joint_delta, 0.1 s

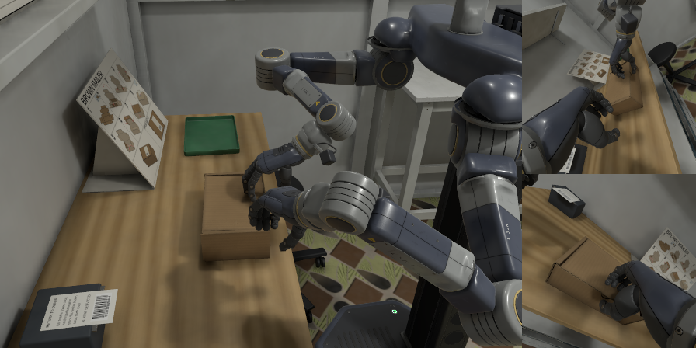R joints 10 87 -96 112 38 -100 106, 443 9 83, 20 -2 -98, 98 -9 20, 34, tips 15 27 124, 21 74 125, 4 78 126, -12 76 121, -28 77 109. L joints 68 61 -56 100 100 -85 -52, 458 227 152, 23 -20 -95, -26 93 -26, 34, tips 15 -22 124, 21 -71 125, 4 -71 125, -13 -72 122, -27 -73 109. Torso joints 553. Base. Camera 595 849 678, -14 -84 -53, -99 16 0

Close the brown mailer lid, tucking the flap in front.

R497520515508527491501503t500492501i500498500m500491499r500497500l500499500 L503487505498483530507491t500495500i500504500m500505500r501505500l500505500 B500500500
